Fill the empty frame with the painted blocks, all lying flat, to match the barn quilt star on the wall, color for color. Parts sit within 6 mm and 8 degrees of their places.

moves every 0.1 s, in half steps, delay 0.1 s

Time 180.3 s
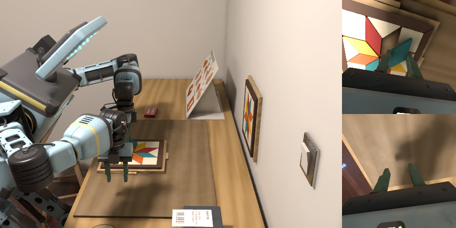C523 R456681528500600500600500500046e412630465 L453682603500600501502499600038e453624680

L493502485
L498502496
L500500500
hold
L500500500
L500504500
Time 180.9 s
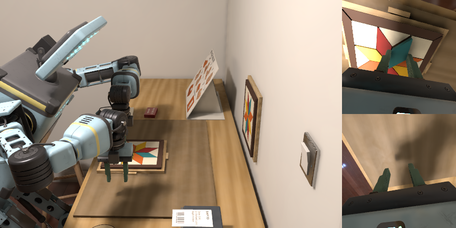C523 R456681529500600500600500500046e412630465 L452682600500600500503500600038e453625678

L500510498
L500512498
L500512500e502500498
L500512500e502500498
L498512500500502500500e500502498
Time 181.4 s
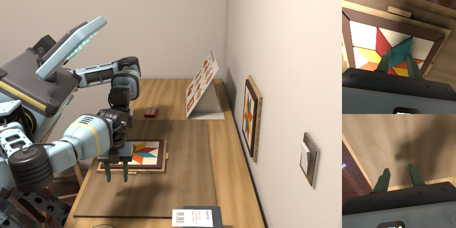C523 R456681529500600500600500500046e413630465 L452685600500600500503500600038e453625678

L498510500
L500510500
L500510500
L500506500
hold
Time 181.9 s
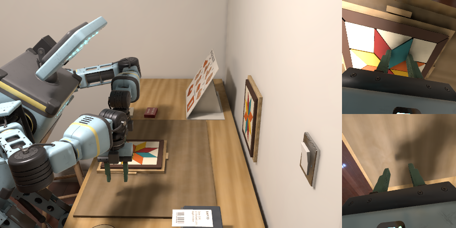C523 R456680529500600500600500500046e413630465 L452688600500600500504500600038e454627677

hold
L500500500500500500510
L500500500500500500508
hold
hold
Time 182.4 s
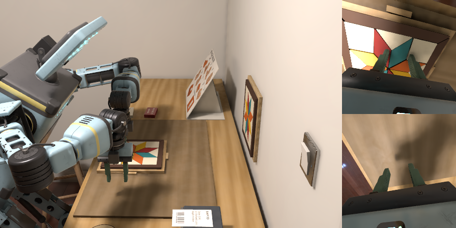C523 R456681529500600500600500500046e413630465 L452688600500600500504500600046e454627677

hold
hold
L500486500500500500540
L500472502500500500540
L501470514500500500540
L502476530500500500540
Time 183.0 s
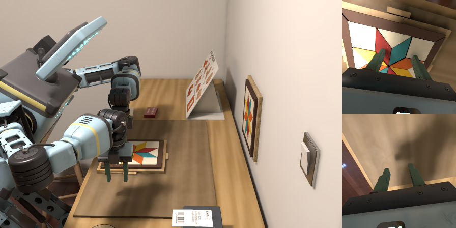C523 R456681529500600500600500500046e413630465 L452684601500600500504500600080e453624679

L507468556500500500530
L508458580
L508452594
L506454598e453482594
L508460598e449486588
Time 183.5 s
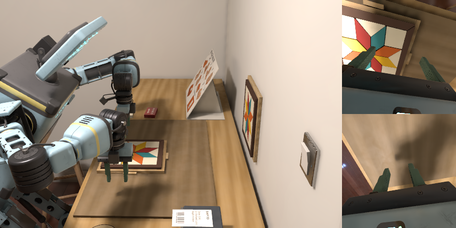C523 R456681529500600500600500500046e413630465 L454673622500600500504500600110e445621699

L510466596e447496585
L508474594e444502579
L507480588e447506566
L505488566e460508547
L503496540e474504528
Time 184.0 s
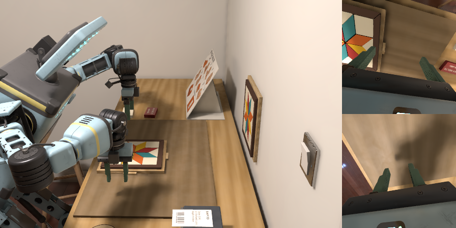C523 R456680529500600500600500500046e412630465 L456666645500600500504500600110e431621718

L501498518
hold
L502500500
hold
hold
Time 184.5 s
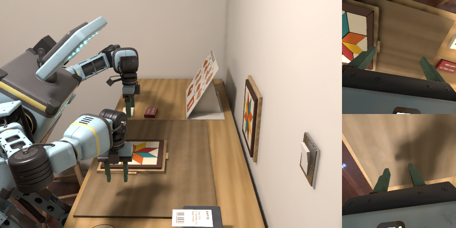C523 R456681529500600500600500500046e413630465 L456666648500600500504500600110e429621720

hold
hold
hold
hold
hold
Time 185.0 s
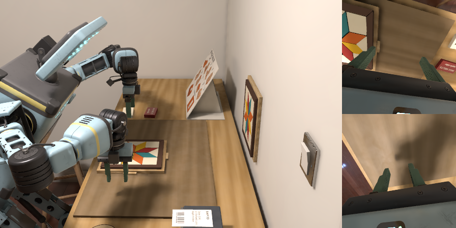C523 R456681529500600500600500500046e413630465 L456666648500600500504500600110e429621720

hold
hold
hold
hold
hold
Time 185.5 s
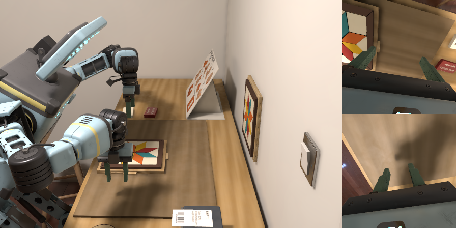C523 R456681529500600500600500500046e413630465 L456666648500600500504500600110e429621720

done
